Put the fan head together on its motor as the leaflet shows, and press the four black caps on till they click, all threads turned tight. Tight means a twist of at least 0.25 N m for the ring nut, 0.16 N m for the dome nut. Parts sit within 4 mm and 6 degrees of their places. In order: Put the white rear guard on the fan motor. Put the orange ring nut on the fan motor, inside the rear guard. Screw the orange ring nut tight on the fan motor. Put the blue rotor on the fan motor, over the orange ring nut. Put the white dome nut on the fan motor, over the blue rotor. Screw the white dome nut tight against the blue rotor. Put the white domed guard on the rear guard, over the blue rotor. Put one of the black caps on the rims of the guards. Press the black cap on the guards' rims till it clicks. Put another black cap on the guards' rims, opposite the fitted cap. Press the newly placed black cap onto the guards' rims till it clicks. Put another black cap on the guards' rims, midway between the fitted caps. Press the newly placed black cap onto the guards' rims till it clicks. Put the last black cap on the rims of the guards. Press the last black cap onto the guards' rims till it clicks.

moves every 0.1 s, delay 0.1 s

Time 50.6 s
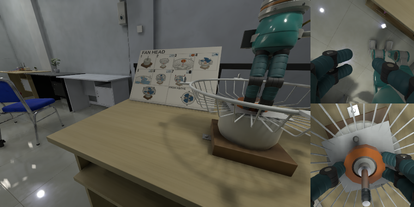C520 R552517306500600500431500427045t500470645i512532646m488532647e620452278 L427474281500600500599500512025t500522645i512479646m488479646e368438241

R500499500500530500500
R500499501500527500500
R500499501500517500500
hold
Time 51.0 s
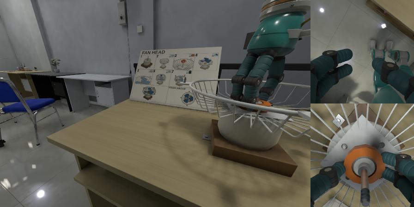C520 R552518306500600500406500466045t500470645i512531646m488532647e620452277 L427475280500600500599500512025t500522645i512479646m488479646e368439241

hold
Rt500521493i500484496m500481495
Rt500507498i500494499m500494499
Rt500499500i500501500m500501500
Rt500498500i500502500m500502500
Rt500497500i500503500m500503500
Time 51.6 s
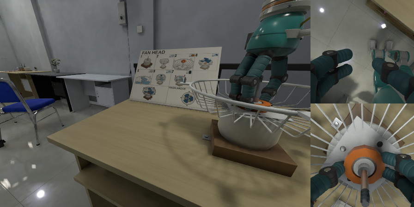C520 R552518306500600500404500471047t500469645i512532647m488533647e620452277 L427475280500600500599500512025t500522645i512479646m488479646e368439241

Rt500497500i500503500m500503500
Rt500497500
Ri500502500m500501500
Rt500499500
